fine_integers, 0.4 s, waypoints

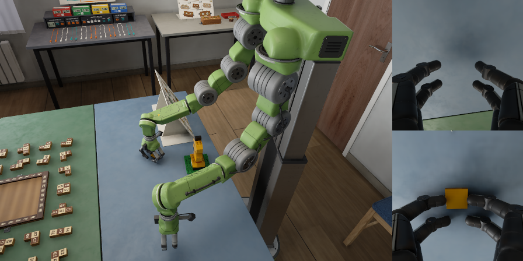R 531 -100 -2, 0 0 -100, -83 56 0, 28, tips 19 -23 131, 18 21 131, -18 19 130, -18 -19 130. L 407 416 117, 0 -1 -100, -3 100 -1, 54, tips 19 35 146, 18 -35 146, -18 -35 147, -18 35 146. Base. Camera 346 933 1074, -3 -76 -65, -100 3 2
53091,-9993,-236,-14755,27729,-81,2841,1875,-2311,13081,1842,2130,13063,-1842,1948,13028,-1842,-1912,13047,40702,41554,11749,-501,31399,-106,5355,1888,3492,14618,1842,-3463,14636,-1842,-3490,14657,-1842,3504,14646,0,0,0

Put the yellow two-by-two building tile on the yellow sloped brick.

53098,-10004,-286,-14768,27735,-75,3172,1875,-2532,13066,1842,2248,13043,-1842,1162,13029,-1842,-1126,13048,40722,41531,11750,-502,31399,-107,5365,1888,3506,14606,1842,-3472,14629,-1842,-3499,14651,-1842,3484,14652,6,-16,-2
